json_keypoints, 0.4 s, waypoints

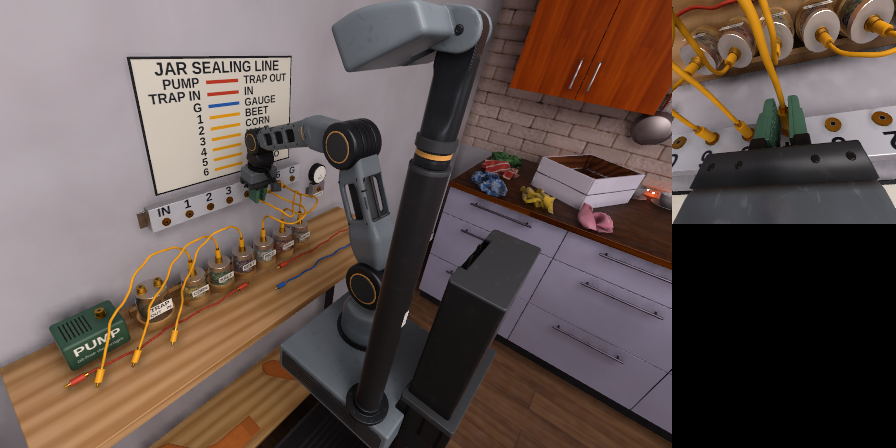R 542 -29 255, 14 0 -99, 1 100 0, 14. Base. Camera -214 551 757, 51 -68 -53, -76 -65 10
{"arm": {"points": [525.3, -29.1, 374.2, 541.7, -45.9, 255.3, 541.9, -12.3, 255.3]}, "base": [0.0, 0.0, 0.000]}

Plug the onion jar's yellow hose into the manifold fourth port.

{"arm": {"points": [527.4, -28.9, 366.6, 543.7, -39.1, 247.8, 543.7, -19.1, 247.7]}, "base": [0.2, 0.0, 0.000]}
